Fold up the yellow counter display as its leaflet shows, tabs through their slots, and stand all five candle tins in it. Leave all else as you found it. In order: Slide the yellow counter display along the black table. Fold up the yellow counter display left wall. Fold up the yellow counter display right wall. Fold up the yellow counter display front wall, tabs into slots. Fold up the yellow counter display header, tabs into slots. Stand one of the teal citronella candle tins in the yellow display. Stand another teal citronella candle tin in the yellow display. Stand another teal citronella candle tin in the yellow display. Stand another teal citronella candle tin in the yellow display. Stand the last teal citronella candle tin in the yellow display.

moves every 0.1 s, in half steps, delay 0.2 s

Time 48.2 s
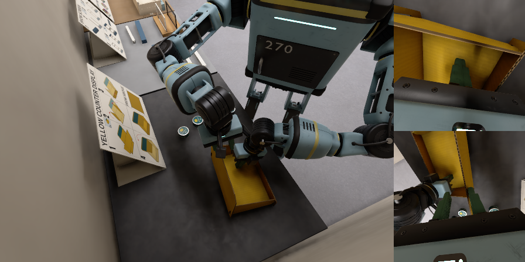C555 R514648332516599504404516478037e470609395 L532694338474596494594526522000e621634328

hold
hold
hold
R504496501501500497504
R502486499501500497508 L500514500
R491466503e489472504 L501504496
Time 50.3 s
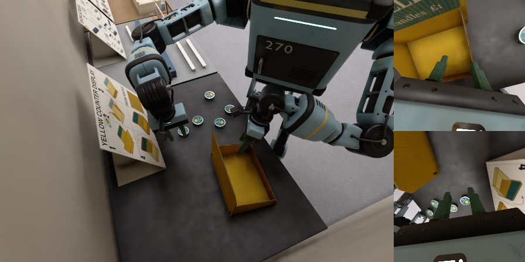C555 R477652348517598504404518477035e453607420 L533668349469594484512520597056e618641334

L489496544513436508500
L489496544513436508507
L488496542514436510500
L490496539513440508503
R500500500 L494498532511454507500
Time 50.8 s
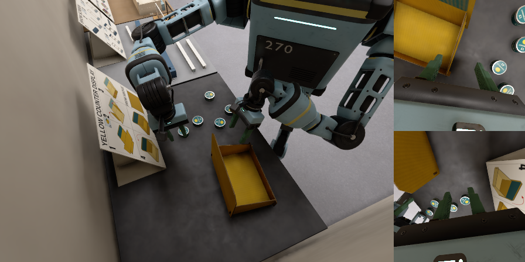C555 R477652348517598504404518477035e453607420 L530667359472594479458508590070e611648345

L495500523506468504500
L497500511503484501500
hold
hold
hold
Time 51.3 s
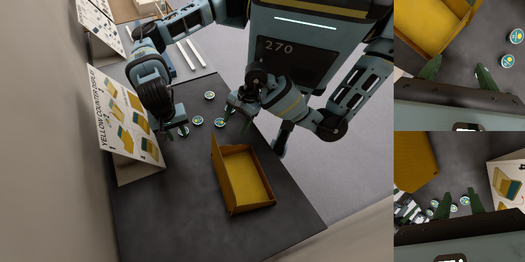C555 R477652348517598504404518477035e453607420 L528666366475594477432500573073e605652356

hold
hold
R501500502
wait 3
B499499497
B495498487
B490496472
B485493457
